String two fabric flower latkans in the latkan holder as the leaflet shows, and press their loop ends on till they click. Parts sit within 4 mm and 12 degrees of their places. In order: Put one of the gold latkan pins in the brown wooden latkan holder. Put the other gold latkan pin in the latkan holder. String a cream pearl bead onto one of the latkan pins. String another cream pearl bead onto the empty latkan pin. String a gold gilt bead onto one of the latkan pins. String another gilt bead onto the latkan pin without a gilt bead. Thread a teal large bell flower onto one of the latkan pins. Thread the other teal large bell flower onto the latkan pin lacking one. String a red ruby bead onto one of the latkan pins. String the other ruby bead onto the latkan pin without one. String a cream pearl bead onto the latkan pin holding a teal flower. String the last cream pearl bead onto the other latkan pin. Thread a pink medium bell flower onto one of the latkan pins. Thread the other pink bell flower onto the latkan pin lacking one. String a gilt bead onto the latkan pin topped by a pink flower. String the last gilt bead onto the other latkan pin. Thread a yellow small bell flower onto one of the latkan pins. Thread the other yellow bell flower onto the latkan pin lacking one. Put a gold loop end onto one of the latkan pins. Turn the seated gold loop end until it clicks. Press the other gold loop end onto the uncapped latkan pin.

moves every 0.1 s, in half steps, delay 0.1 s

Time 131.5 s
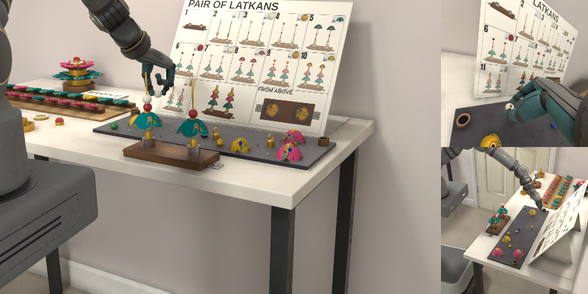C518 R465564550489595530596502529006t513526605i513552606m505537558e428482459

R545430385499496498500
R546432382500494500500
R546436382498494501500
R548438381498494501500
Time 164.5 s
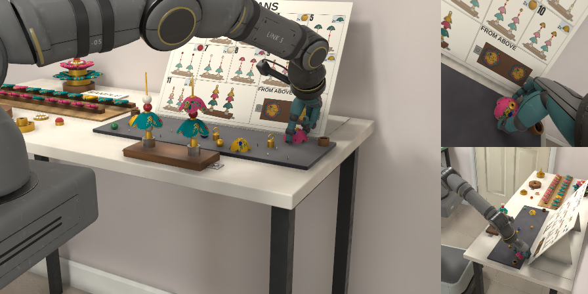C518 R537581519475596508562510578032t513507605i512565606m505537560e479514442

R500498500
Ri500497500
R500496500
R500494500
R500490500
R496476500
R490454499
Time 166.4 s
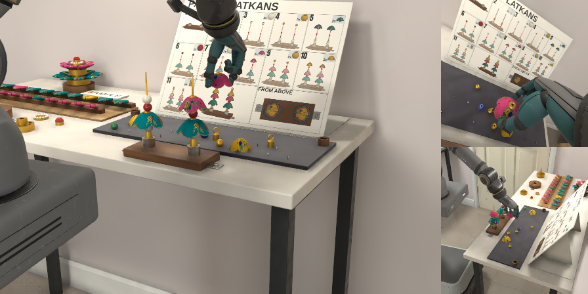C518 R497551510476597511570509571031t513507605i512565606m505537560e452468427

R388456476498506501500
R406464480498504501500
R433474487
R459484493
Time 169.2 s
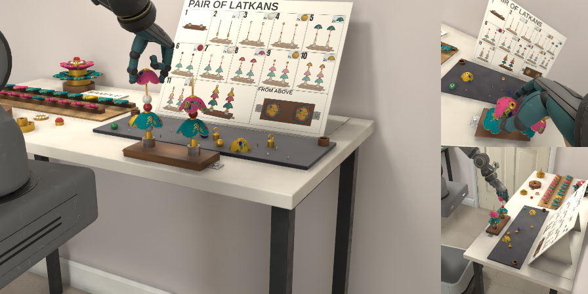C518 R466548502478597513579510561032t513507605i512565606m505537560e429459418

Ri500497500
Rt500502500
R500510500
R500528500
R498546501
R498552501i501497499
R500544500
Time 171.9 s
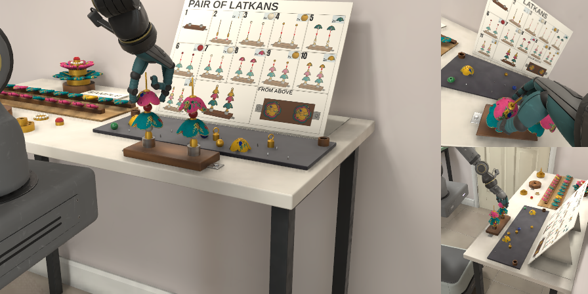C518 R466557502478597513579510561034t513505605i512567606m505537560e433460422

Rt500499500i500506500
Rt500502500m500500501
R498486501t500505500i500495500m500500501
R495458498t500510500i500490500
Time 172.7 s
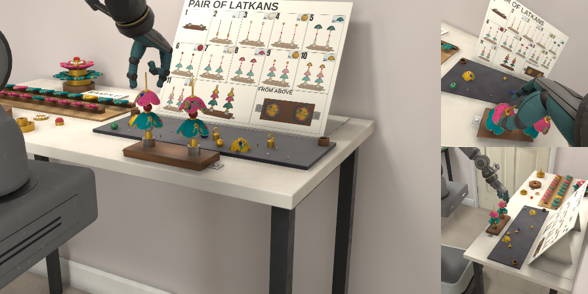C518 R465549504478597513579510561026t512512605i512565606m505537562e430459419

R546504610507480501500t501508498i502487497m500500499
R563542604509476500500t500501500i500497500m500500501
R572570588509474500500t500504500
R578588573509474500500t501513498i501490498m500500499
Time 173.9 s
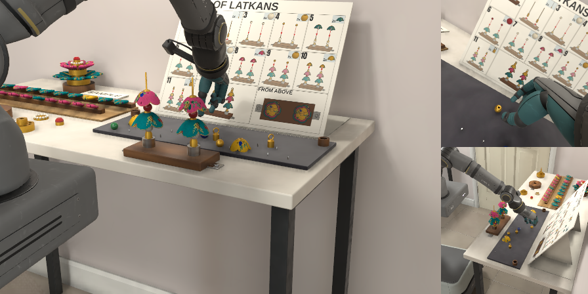C518 R492573536473595515556503583015t513520604i513559605m505537563e470491441

hold
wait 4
R498498501
hold
hold
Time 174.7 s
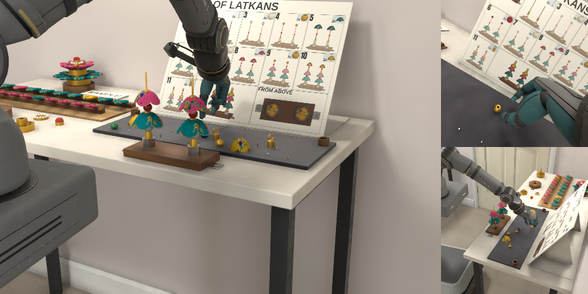C518 R492573536473595515555503583015t513520604i513559605m505537563e470491441

hold
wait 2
Re491494508
Re480488514
R500500500e474484519
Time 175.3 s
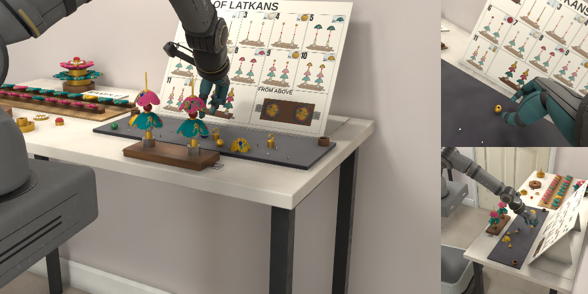C518 R492573537473595515555503583015t513520604i513559605m505537563e470491441

Re474486519
Re474488519
Re473488517
hold
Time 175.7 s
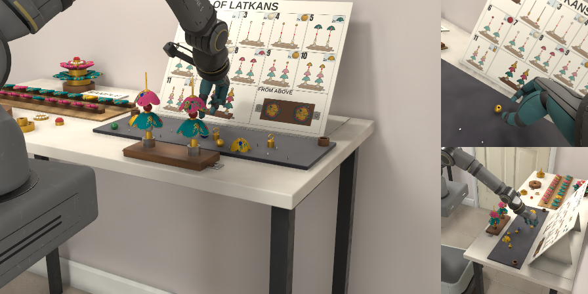C518 R492573537473595515555503583015t513520604i513559605m505537563e466489444

hold
hold
hold
hold
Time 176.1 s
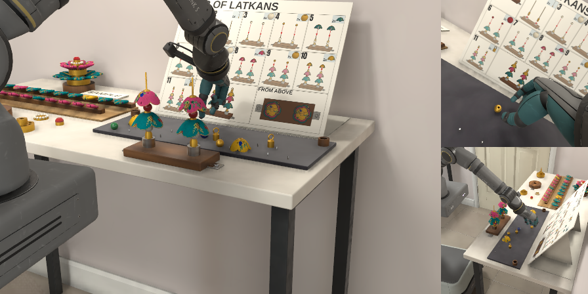C518 R492573537473595515555503583015t513520604i513559605m505537563e464488446

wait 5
R490514506
R480526514
R477536515
R482534513
R490524506
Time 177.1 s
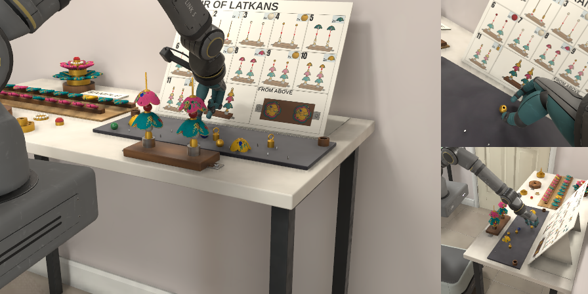C518 R490577538473595515555503583015t513520604i513559605m505537563e463489448

hold
hold
R500500500
hold
hold
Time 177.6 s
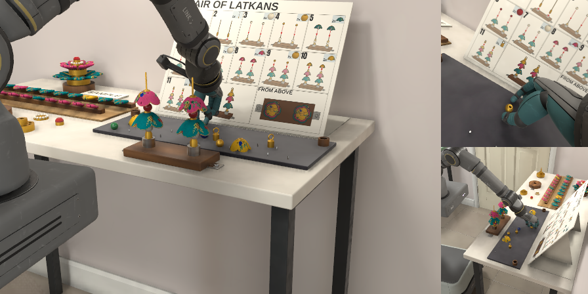C518 R488580539473595515555503583015t513520604i513559605m505537563e463491449

Rt500504500i500496500
hold
Rt500504500i500495500
Rt500504500i500495500
Ri500495500
Rt500503500i500495500
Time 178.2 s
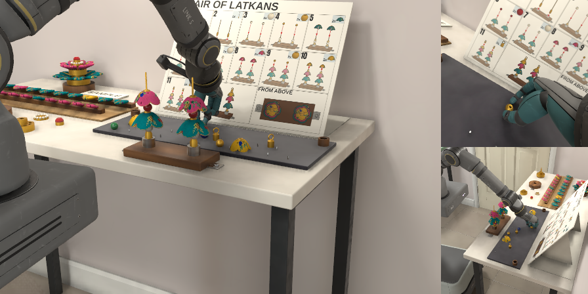C518 R488580539473595515555503583009t513524604i513554605m505537563e463491449

Rt500503500i501495500
Rt500501500i500497499
Rt500503499i501496498m500500498
Rt500506499i500495499m500500497
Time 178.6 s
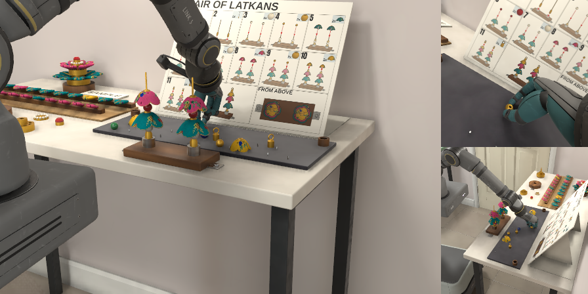C518 R488580539473595515555503583006t513525605i513550606m505537563e463491449

hold
Rm500500497
R499484494
R497458486
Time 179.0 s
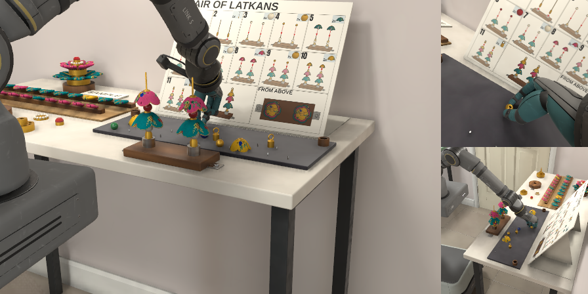C518 R488580539473595515555503583005t513526605i513550606m505537559e463491449

R490428469
R482404448500498500500
R473396428500496500500e463410427
R470396414500492500500e458410413
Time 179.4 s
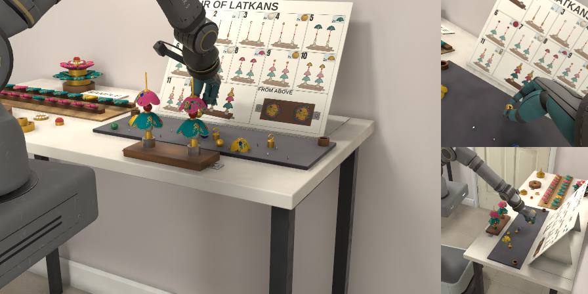C518 R487571535473595515555502583005t513526605i513550606m505537558e461483444

R463400406500492500500e450416407
R459404403500490500500
R453410400498492501500
R446418400498492501500
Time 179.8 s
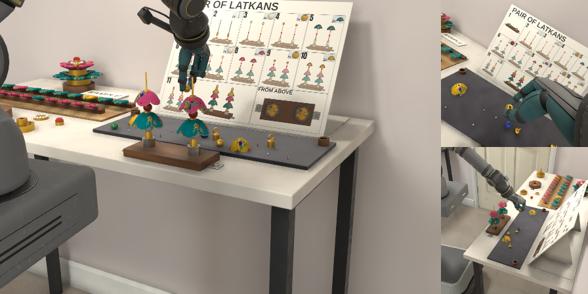C518 R481554521473595515552502585005t513526605i513550606m505537558e454469430

R439434408498494501500
R440452426498494501500
R450470448
R467484470
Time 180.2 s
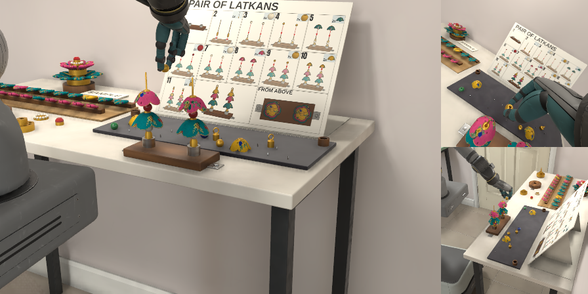C518 R472542505473595514549502587005t513526605i513550606m505537558e438460417

R482492485
hold
hold
hold
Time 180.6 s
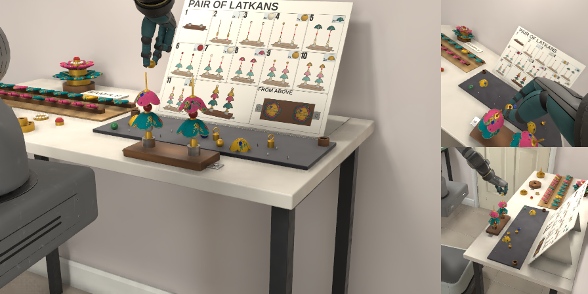C518 R468540501472595513548502588005t513526605i513550606m505537558e430459416

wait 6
R489502501
R481506504
R481510504
R491514505
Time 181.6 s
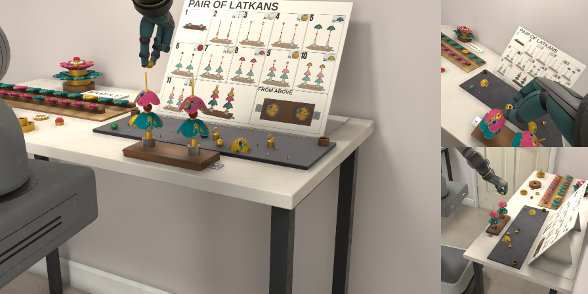C518 R466540501472595513548502588005t513526605i513550606m505537558e429459416

R500516504
R504518507
R502526503
R500532500
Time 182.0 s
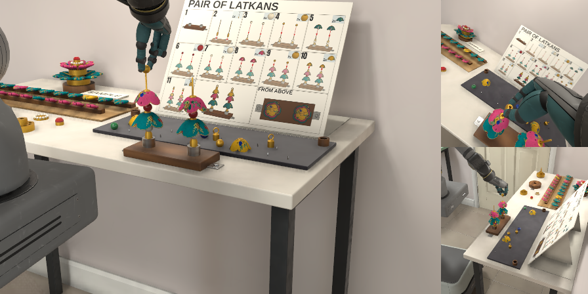C518 R465543502472595513548502588005t513526605i513550606m505537558e431459416

R499538498
R499534498t502504499i501495498m500500499
R500524500
hold
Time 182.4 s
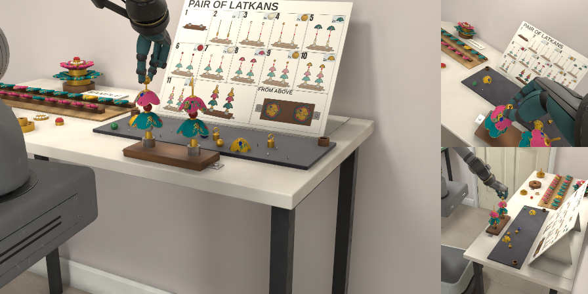C518 R465548502472595513548502588005t513526605i513550606m505537558e435459417

hold
hold
hold
hold
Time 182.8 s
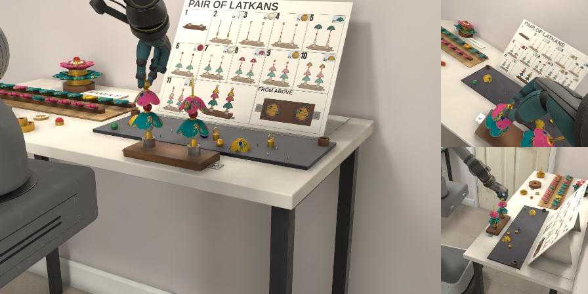C518 R465550502472595513548502588005t514526605i513550605m505537557e436460417

Rt499505499
R503500501
hold
hold
R503500501
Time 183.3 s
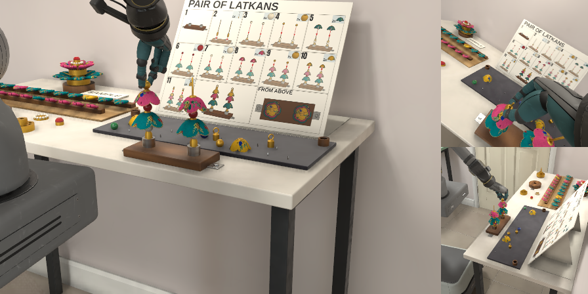C518 R465550502472595513548502588005t513526605i513550605m505537557e436460417

hold
hold
Rt500503499i500498499
R500502500t501500500i500499500
Rt500499500i500501500
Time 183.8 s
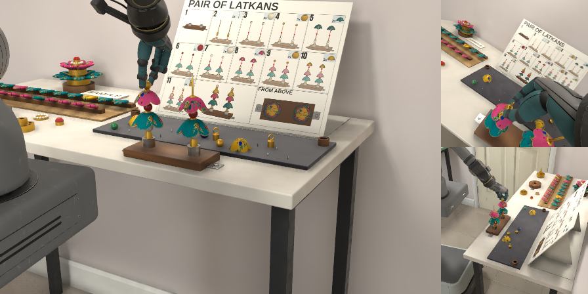C518 R466550502472595513548502588005t513526605i513550605m505537557e437460417

Rt500498500i500502500
Rt500498500i500502500
Rt500497500i500503500
Rt500495500i500507500m500500502
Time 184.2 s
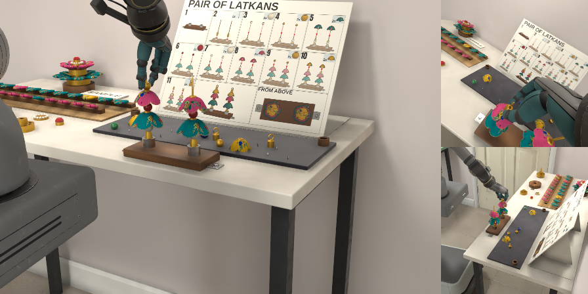C518 R465550502472595513548502588008t513524605i513551605m505537557e437460417

Rt500496500m500499503
Rt500498500
Rm500500502
R517498497m500500502
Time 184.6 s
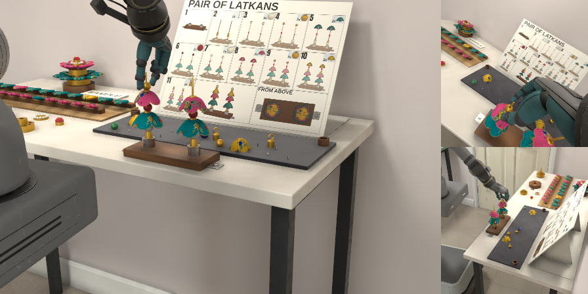C518 R465550502472595513548502588015t513520605i513558605m505536560e437460417

R544492489500496500500
R578490493500488500500
R610494507501476502500m500501501
R626514523500466500500
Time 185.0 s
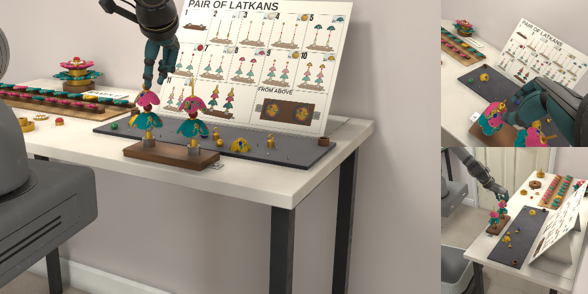C518 R471549501472595512546502589015t513520605i513558606m505536562e439460417

R627544534500458500500
R613578533500454500500
R596604528500456500500
R579610518500462500500
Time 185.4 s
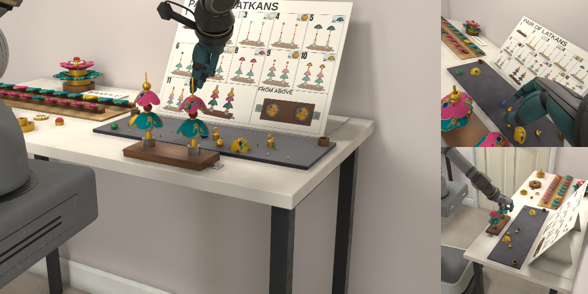C518 R490554505469595506526503596016t513520605i513558606m505537562e461471421

R562598509501474497500
R543572503501484497500
R527544499
R512522500500496500500
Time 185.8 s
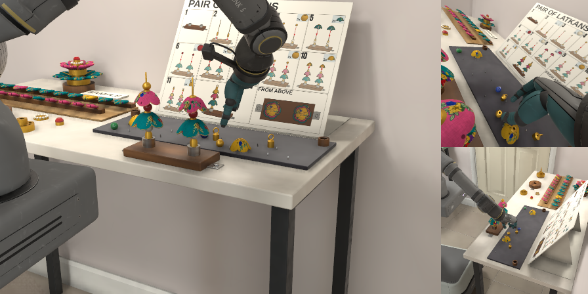C518 R502571507469595500508503600016t513520605i513558606m505537562e475488427

R504508500
hold
hold
hold
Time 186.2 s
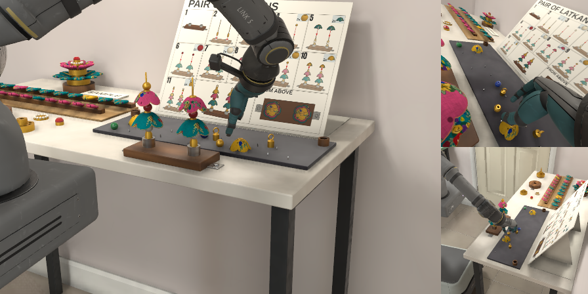C518 R503573507469595499506503600016t513520605i513558606m505537562e477491428

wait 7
R485514502
R473528501
R469536502
R478534501
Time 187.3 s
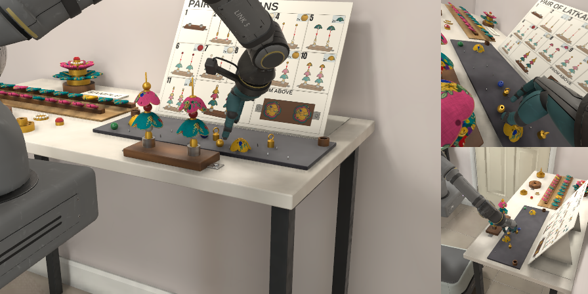C518 R501576507469595499507503600016t513520605i513558606m505537562e477491428

R488522502
R494512501
hold
hold
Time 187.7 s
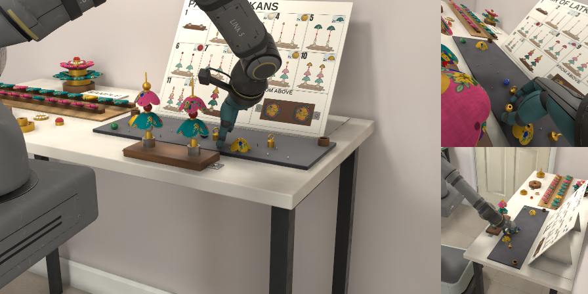C518 R499580508469595499506503600016t513520605i513558606m505537562e478492428

hold
Rt500505500i499497500
Rt500507500i500495500
Ri500495500
Rt500507500i500494500
Rt500506500i500494500
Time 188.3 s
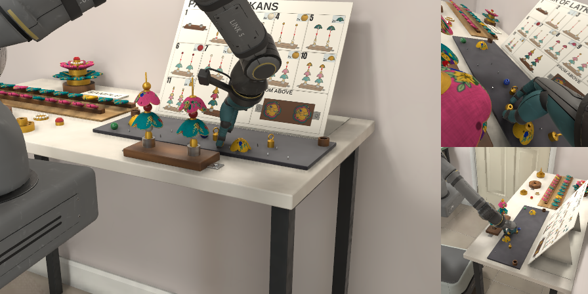C518 R499580507469595499506503600008t513525605i513555606m505537562e478492428

Rt500506500i501494500
Rt500504498i501496498m500500499
Rt500505498i501495498m500500498
Rm500500497
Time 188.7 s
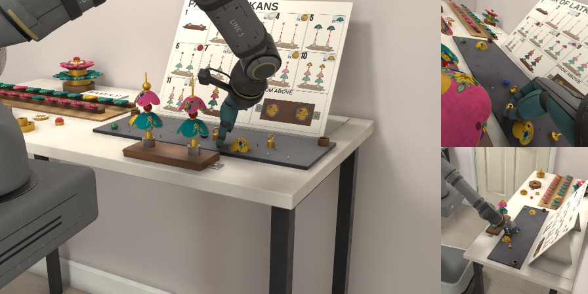C518 R499580508469595500507503600004t513528606i513552606m505537562e478492428

hold
R502494499m500500497
R501472493
R500444484
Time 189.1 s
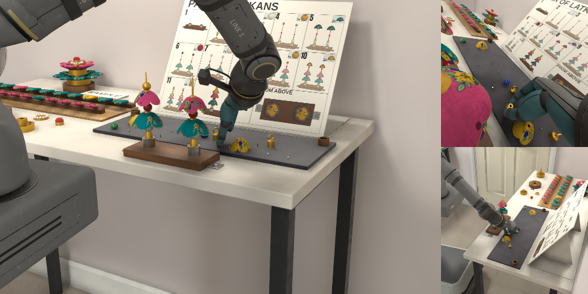C518 R499580507469595499506503600004t513528605i513552606m506537559e478492428

R497412474
R494392464
R491380459
R486378455
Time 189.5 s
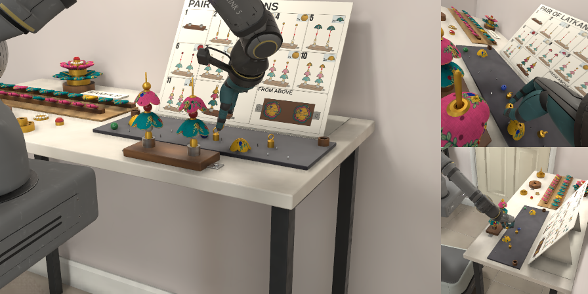C518 R498568504469595500507502600004t513528605i513552606m506537558e474484424

R479380450
R472388449
R464412452
R461438460
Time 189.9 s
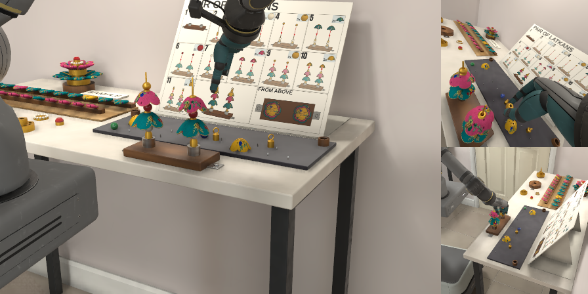C518 R495548496469595500507502600004t513528605i513552606m506537558e463472417

R468466472
R480482484
hold
hold
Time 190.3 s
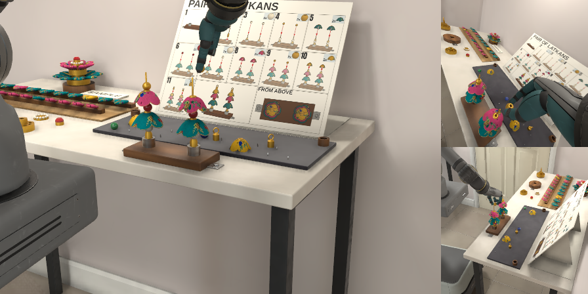C518 R490540491469595500507502600004t513528605i513552606m506537558e454466414

hold
R500500500
hold
hold
Rt501505499i500496499m500500499
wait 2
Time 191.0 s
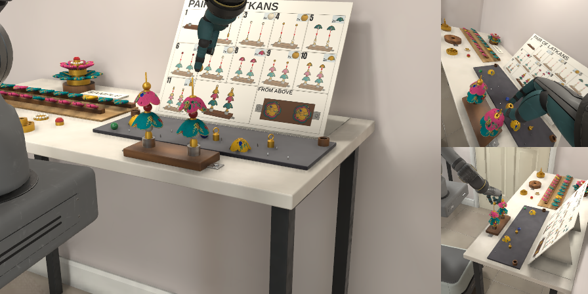C518 R490540490469595500507503600004t513528605i513552606m506537558e454466414

R488502495
R479506491
R480510493
R487512498
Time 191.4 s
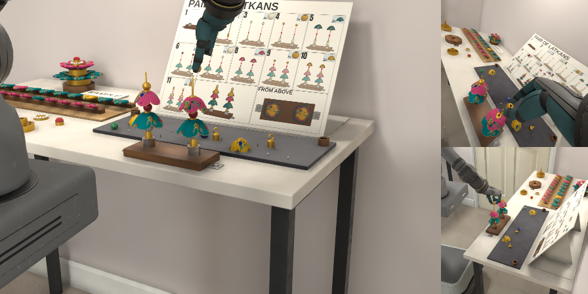C518 R488540490469595499506503600004t513528605i513552606m506537557e453465413

R497516504
R501518506
R502526503
R503534501
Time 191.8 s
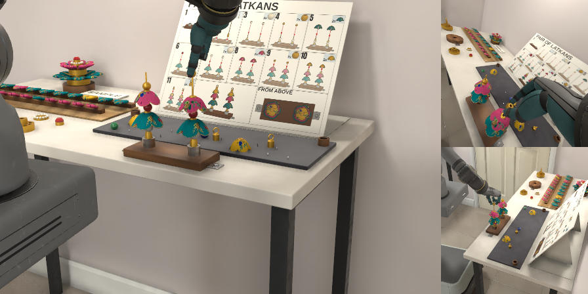C518 R487543490469595499506503600004t513528605i513552606m506537557e453465413

R499538498
R500536500
R500524500
hold
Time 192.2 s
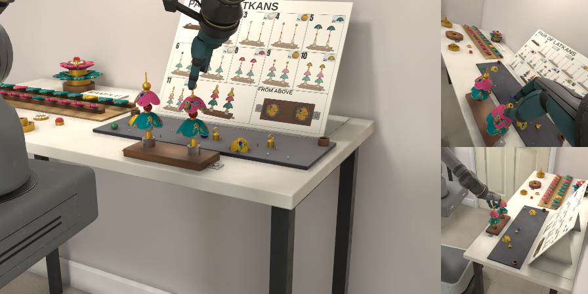C518 R487548490469595499507503600004t513528605i513552606m506537557e456467413

hold
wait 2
Rt500502499i500498499
R500502500t500499500i500499500
Ri500501500
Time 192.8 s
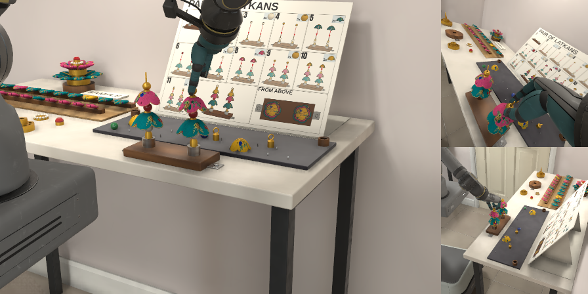C518 R487550490469595499507503600004t513528605i513552606m506537557e456467414

Rt500498500i500502500
Rt500498500i500503500
Rt500497500i500503500
Rt500492500i500508500m500500502
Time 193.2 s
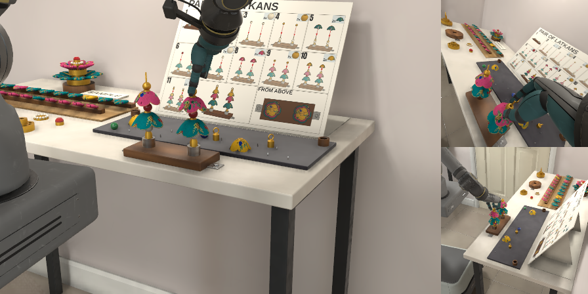C518 R487550489469595499507503600007t513526605i513554606m506537557e457467414

Rt500490500i500509500
Ri500507500
Rm500500503
Rm500500503
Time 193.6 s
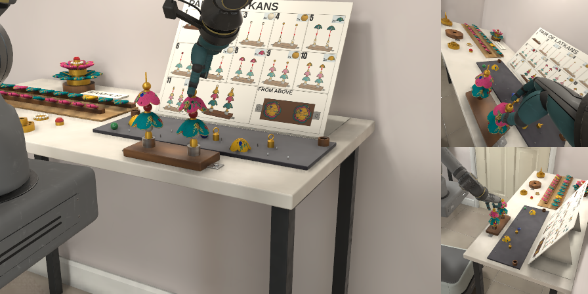C518 R487550489469595499507503600020t512517605i513563606m506537559e457467414

hold
R511498503501496497500
R527494508502486495500
R545492514502476492500
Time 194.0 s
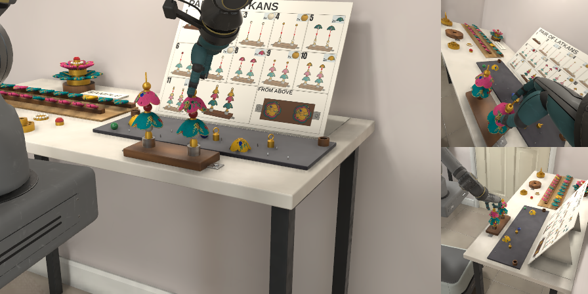C518 R487550489469595499506503600023t512515605i513564606m506537562e457467414

R555492520501466490500
R554496527502462487500
R550504532502458487500
R542514534504458486500
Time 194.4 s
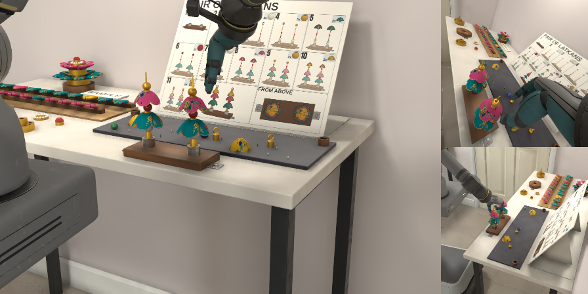C518 R495549492474597496490502599023t512515605i513564606m506537562e464472416

R535524533505456488500
R528532533507458487500
R523538528508458489500
R521542525508458489500
